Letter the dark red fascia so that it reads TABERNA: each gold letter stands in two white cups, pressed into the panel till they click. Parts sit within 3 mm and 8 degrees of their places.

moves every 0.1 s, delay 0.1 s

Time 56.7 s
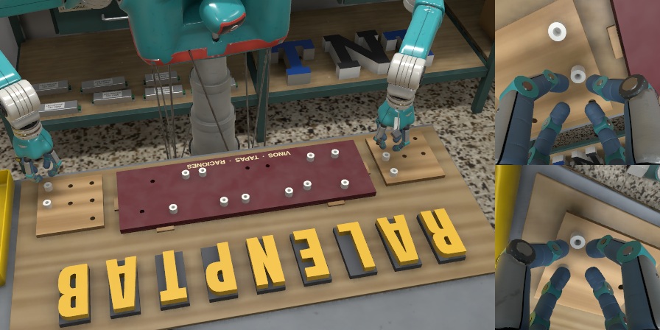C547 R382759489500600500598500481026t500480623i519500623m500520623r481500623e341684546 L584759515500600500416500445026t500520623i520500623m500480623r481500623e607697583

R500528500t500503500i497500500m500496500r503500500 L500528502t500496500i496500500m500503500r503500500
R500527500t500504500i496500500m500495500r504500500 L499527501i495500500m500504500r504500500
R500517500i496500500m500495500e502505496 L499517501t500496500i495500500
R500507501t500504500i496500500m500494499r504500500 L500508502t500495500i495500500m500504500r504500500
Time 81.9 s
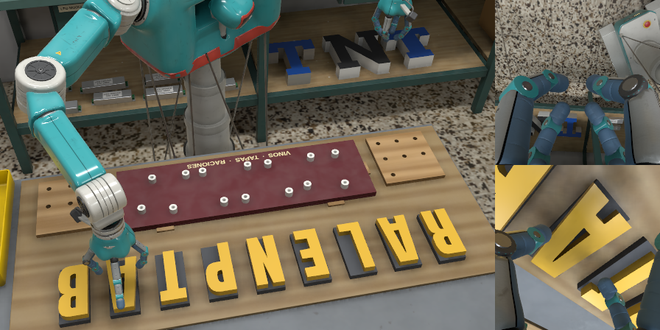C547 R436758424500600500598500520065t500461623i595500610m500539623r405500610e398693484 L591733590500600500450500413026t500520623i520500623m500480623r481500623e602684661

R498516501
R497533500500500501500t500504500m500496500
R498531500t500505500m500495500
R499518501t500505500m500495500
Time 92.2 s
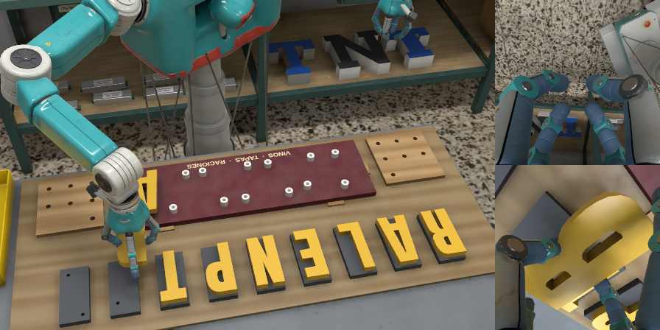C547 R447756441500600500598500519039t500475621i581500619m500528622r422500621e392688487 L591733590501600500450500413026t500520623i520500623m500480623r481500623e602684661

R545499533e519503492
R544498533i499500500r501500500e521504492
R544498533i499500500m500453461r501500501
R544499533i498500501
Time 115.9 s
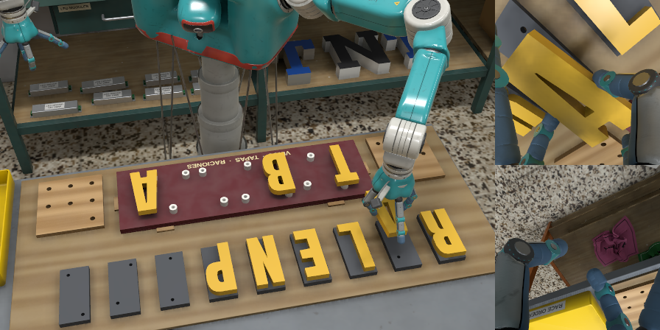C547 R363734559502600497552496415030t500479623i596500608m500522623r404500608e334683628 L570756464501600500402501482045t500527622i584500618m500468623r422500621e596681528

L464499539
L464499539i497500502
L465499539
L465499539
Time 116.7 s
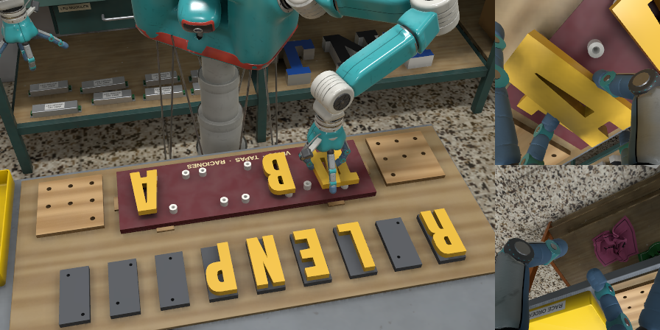C547 R363734559502600497552496415030t500479623i596500608m500522623r404500608e334683628 L539756497500600500402500482045t500527622i581500619m500468623r425500622e597678532

L485499516
hold
L501499501
hold
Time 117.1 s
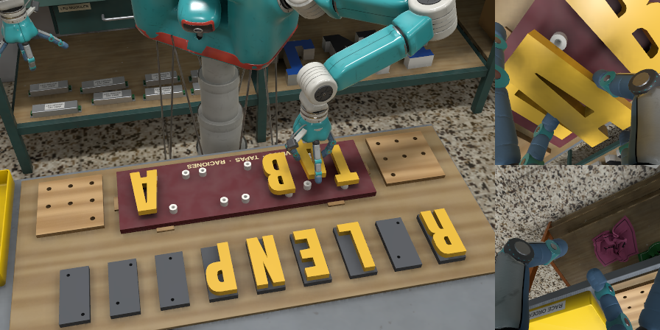C547 R363734559502600497552496415030t500479623i596500608m500522623r404500608e334683628 L535756501500600500402500482045t500527622i579500621m500468623r425500622e597679531

hold
hold
L500509501499500499500
L499519501498500498500
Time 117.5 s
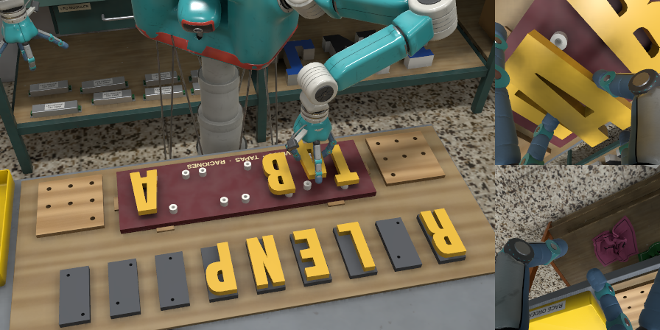C547 R363734559502600497552496415030t500479623i596500608m500522623r404500608e334683628 L535758502500600500402500482045t500527622i579500621m500468623r425500622e597679530

L499516501
L500509500
L500506501
L500506501
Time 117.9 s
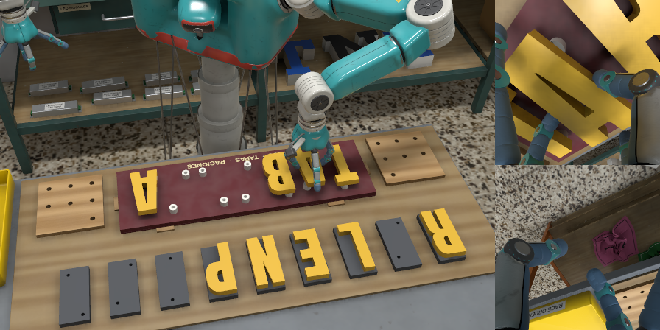C547 R363734559502600497552496415030t500479623i596500608m500522623r404500608e334683628 L535764502501600499402501482045t500527622i579500621m500468623r425500622e596683528

L500507500
L501507500
L501503501
L501502501
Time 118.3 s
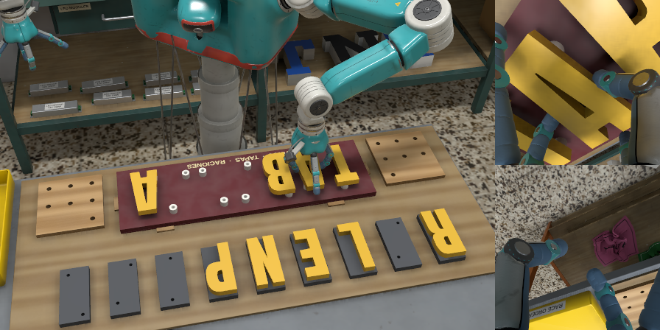C547 R363734560502600496552496415030t500479623i596500608m500522623r404500608e334682628 L535766502501600498402501482045t500527622i579500621m500468622r425500622e596684528

hold
L501502501500500500500
hold
Lt500472485i499500500m500542475
L500500500t500490496m500517495
L500498500t500501500i501500500m500500501
Lt500502500i501500500m500498500
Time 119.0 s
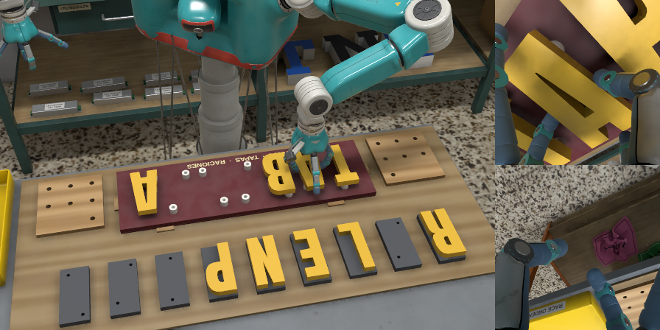C547 R363734559502600497552496415030t500479623i596500608m500522623r404500608e334683628 L535766501502600498402501482048t500528622i578500621m500467623r425500622e596684528

Lt500503500m500498500
L500499500t500503500m500497500
L500497500t500503500
L500489501m500498500
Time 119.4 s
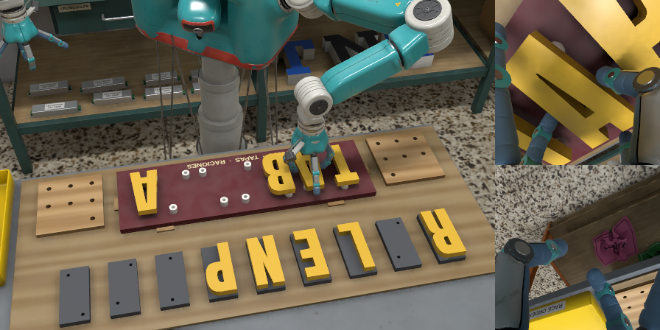C547 R363734559502600497552496415030t500479623i596500608m500522623r404500608e334683628 L535766501501600498402501482055t500532622i579500621m500464623r425500622e596684528

L502480500t500505501i508500495m500498500r491500495
L508475496t500505501i509500494m500498500r486500492
L516476490t500505501i510500494m500498500r484500490
L530485482t500503500i510500493r487500491
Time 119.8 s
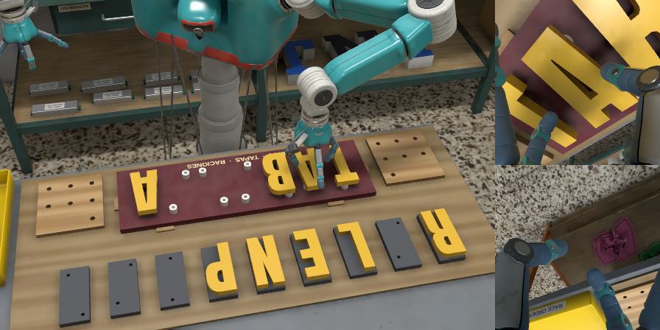C547 R363734559502600497552496415030t500479623i596500608m500522623r404500608e334683628 L538757499501600498402501482062t500537623i587500616m500462623r413500616e597678532

L541494475i509500493
L546499472501499501500r495500496
L547500471
L547500472i503500497r498500498
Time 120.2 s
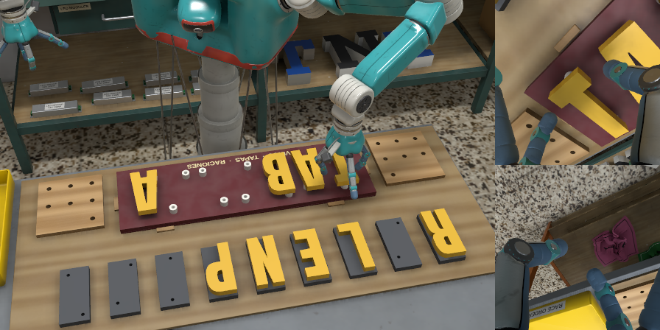C547 R363734559502600497552496415030t500479623i596500608m500522623r404500608e334683628 L557756487500600499402500481064t500539623i594500611m500461623r405500610e600673538

L546500472
L546501472i503500497
L546501472
L546501472
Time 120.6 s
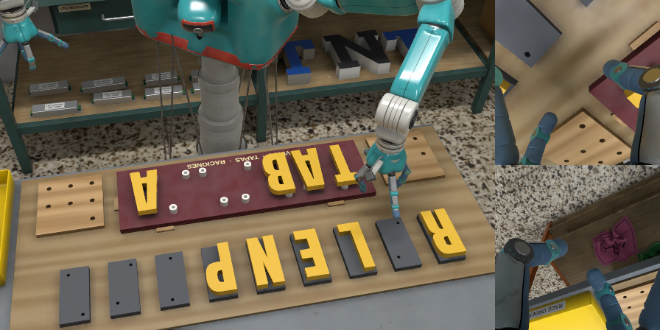C547 R363734559502600497552496415030t500479623i596500608m500522623r404500608e334683628 L578757474500600499402500481064t500539623i594500611m500461623r404500608e600675537

L545501472500500500500
L545501472e493514484
L545500473
L540499474500500500500
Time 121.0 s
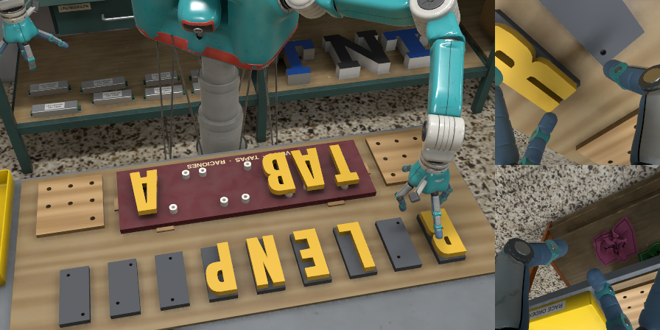C547 R363734559502600497552496415030t500479623i596500608m500522623r404500608e334683628 L598757462500600499402500481064t500539623i594500611m500461623r404500608e597681531

L534500480
L519500489
hold
L501498501
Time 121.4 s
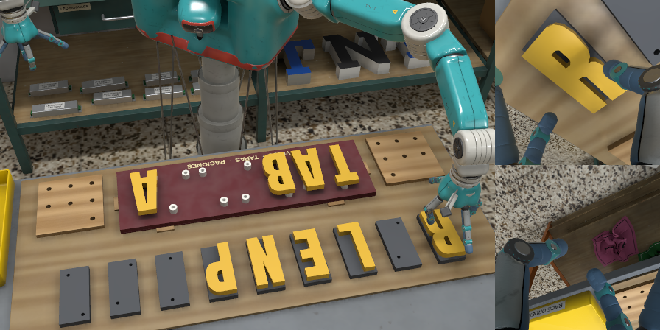C547 R363734559502600497552496415030t500479623i596500608m500522623r404500608e334683628 L607758456499600500402499481064t500539623i594500611m500461623r404500608e594687525

hold
hold
hold
L501516499500501499500
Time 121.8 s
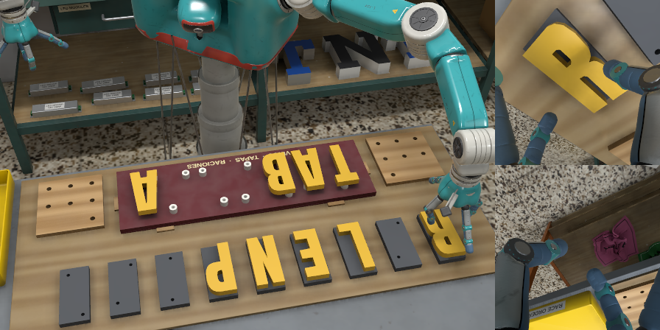C547 R363734559502600497552496415030t500479623i596500608m500522623r404500608e334683628 L607758456500600500402500481064t500539623i594500611m500461623r404500608e594687525

L501533497t500496500i502500498m500504500
L500531497t500495500m500505500
L501518499t500495500m500505500
L501507501t500495500m500505500
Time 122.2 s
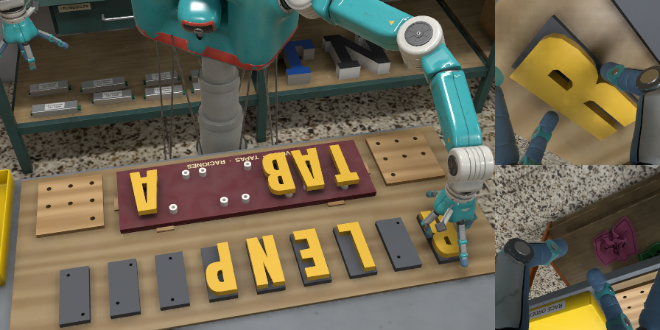C547 R363734559502600497552496415030t500479623i596500608m500522623r404500608e334683628 L607770455501600500402501481056t500535623i593500611m500465623r404500608e592694522

Lt500495500m500505500
Lt500495500i503500497m500505500
Lt500495500m500505500
Lt500499500m500502500
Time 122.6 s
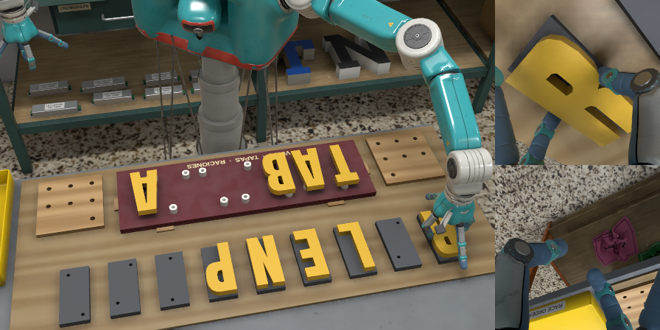C547 R363734559502600497552496415030t500479623i596500608m500522623r404500608e334683628 L607771455501600500402501481047t500530623i593500611m500469624r404500608e592694522

Lt500485494i502500498m500523491r501500501
Lt500472485i499500500m500540475r503500503
L500497501t500464475i497500502m500548460r505500504
L499489501t500465477i496500503m500547462r505500504
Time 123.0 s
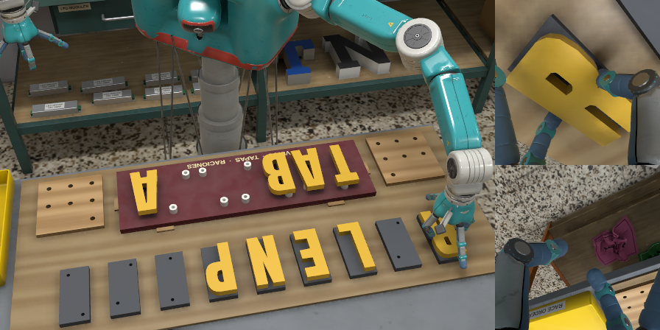C547 R363734559501600497552496415030t500479623i596500608m500522623r404500608e334683628 L607771455501600500402501482041t500527622i590500614m500472622r406500610e592694522

L499479500t500465476i497500502m500547462r505500504
L497470500t500466477i498500501r505500504
L492467503r506500504
L475474508
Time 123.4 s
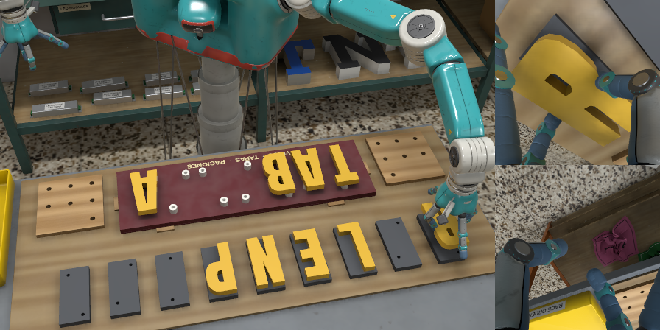C547 R363734559502600497552496415030t500479623i596500608m500522623r404500608e334683628 L605760455501600500402501482041t500526622i583500619m500472622r412500615e594688525

L458484511i502500498r506500504
L449492514r506500503
L447497514
L447499515t500466478r506500503
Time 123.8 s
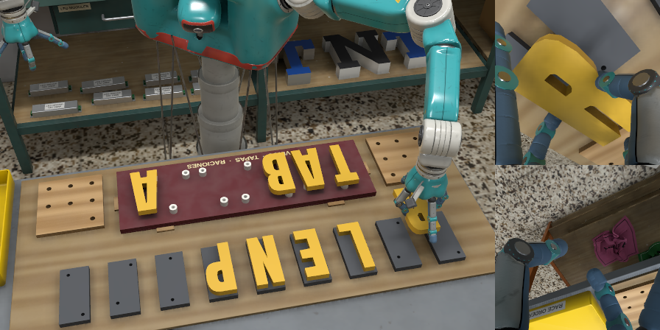C547 R363734559502600497552496415030t500479623i596500608m500522623r404500608e334683628 L584756461501600500402501482041t500526622i581500620m500472622r419500619e596681529

L447499515
L447499515
L447499515r503500502
L446498514
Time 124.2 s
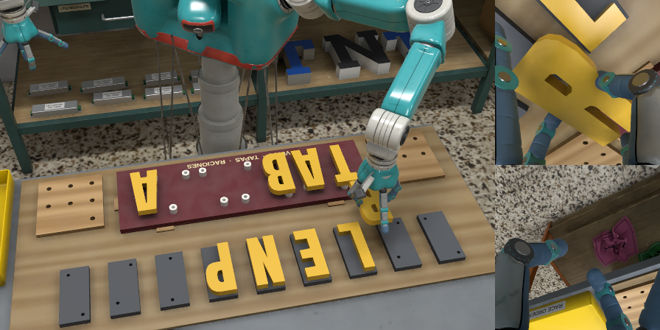C547 R363734559501600497552496415030t500479623i596500608m500522623r404500608e334683628 L561756467501600500402501482041t500526622i581500620m500472622r423500621e595681528

L446499515
L447499515e486507483
L447499515e483508481
L447499515e479509479
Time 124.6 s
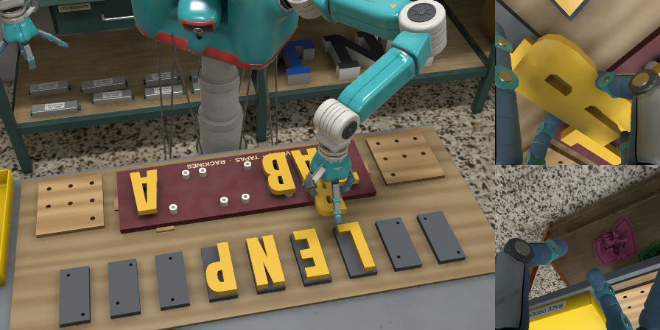C547 R363733559501600496552496415030t500479623i596500608m500522623r404500608e334682628 L537756473501600500402501482041t500526622i581500620m500472622r424500622e589685520

L447499515
L446498515500500501500
L447499515
L447500515
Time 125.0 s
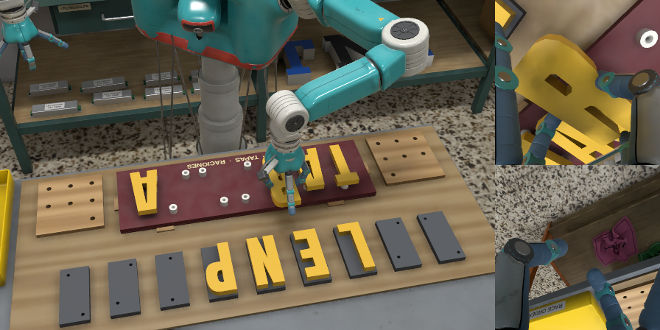C547 R363734559501600497552496415030t500479623i596500608m500522623r404500608e334682628 L513756480500600500402500482041t500526622i581500620m500472622r425500622e577690510

L447499515
L447499515
L448500515
L454500514e460506487
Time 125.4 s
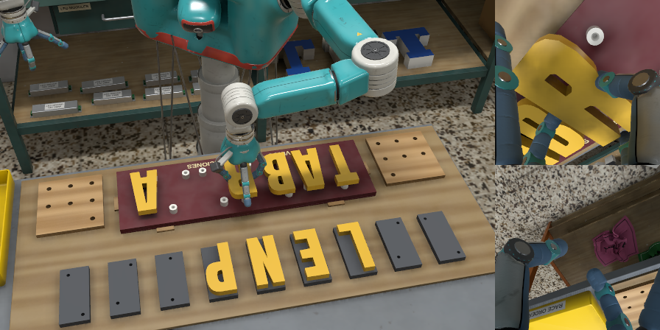C547 R363734559501600497552496415030t500479623i596500608m500522623r404500608e334682628 L489757486500600500402500482041t500526622i581500620m500472622r425500622e560696502

L463499511
L479498507
L494498503
hold
